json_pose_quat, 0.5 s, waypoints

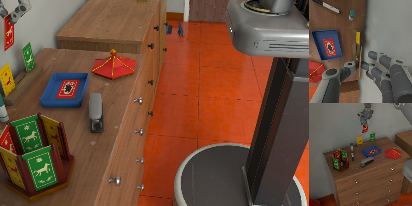R 837 79 267, 24 -1 -97, 97 -4 24, 0, tips 0 -13 175, 30 29 178, 0 9 174, -30 28 178. Base. Camera 322 956 610, 6 -81 -59, -100 -8 1
{"arm": {"position": [0.837, 0.079, 0.267], "rotation": [0.086, 0.717, 0.686, 0.084], "gripper": 0.000, "thumb": [0.000, -0.013, 0.175], "index": [0.030, 0.029, 0.178], "middle": [0.000, 0.009, 0.174], "ring": [-0.030, 0.028, 0.178]}, "base": [0.000, 0.000, 0.000]}

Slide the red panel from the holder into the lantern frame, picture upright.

{"arm": {"position": [0.727, 0.239, 0.289], "rotation": [0.040, 0.700, 0.712, 0.041], "thumb": [0.000, -0.009, 0.174], "index": [0.030, 0.028, 0.178], "middle": [0.000, 0.004, 0.172]}}
